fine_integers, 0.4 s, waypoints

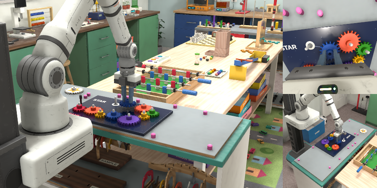R 586 22 71, 0 0 -100, -2 -100 0, 23. Base. Camera -703 -770 637, 82 46 -34, 49 -87 0
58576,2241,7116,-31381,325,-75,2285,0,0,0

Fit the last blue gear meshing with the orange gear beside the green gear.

58596,2250,5210,-31378,324,-84,0,13,0,0
